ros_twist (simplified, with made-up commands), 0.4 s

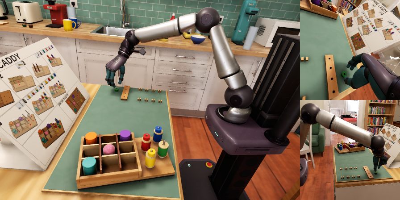R 602 -187 904, 0 0 -100, 74 68 0, 28, tips 15 25 124, 24 69 125, 7 69 125, -10 40 66, -22 40 59. Base. Camera 551 626 1310, -13 -84 -52, -99 10 10

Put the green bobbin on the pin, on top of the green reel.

twist: {linear: {x: 0.000, y: 0.001, z: -0.053}, angular: {x: 0.00, y: 0.00, z: 0.00}}
gripper: {position: 0.033}
thumb: {thumb_x: 0.000, thumb_y: -0.006, thumb_z: 0.000}
index: {index_x: 0.000, index_y: 0.002, index_z: 0.000}
middle: {middle_x: 0.000, middle_y: 0.004, middle_z: 0.000}
ring: {ring_x: 0.000, ring_y: 0.000, ring_z: 0.000}
little: {little_x: 0.000, little_y: 0.000, little_z: 0.000}
cmd_vel: {linear: {x: 0.000, y: 0.000}, angular: {z: 0.000}}
